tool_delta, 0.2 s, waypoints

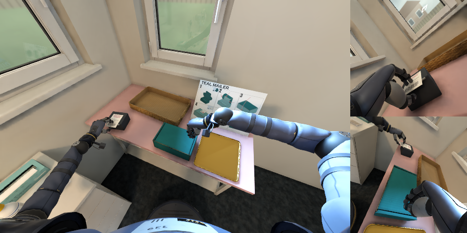R 93 539 342, -4 99 -10, -78 3 62, 0, tips 15 44 124, 21 54 126, 4 50 125, -13 52 121, -28 53 109. L -433 621 479, 11 74 66, -11 67 -73, 29, tips 15 -25 125, 23 -68 126, 6 -68 126, -10 -40 66, -22 -39 60. Base. Head 2 48. Camera 1462, 0 74 67, 100 0 0

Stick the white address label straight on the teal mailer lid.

R500500500t500502499i499498500m500499499r500500500l500501500 L500500500500500500490t500495500i500506500m500504500r500500500l500500499 B500500500 E501500
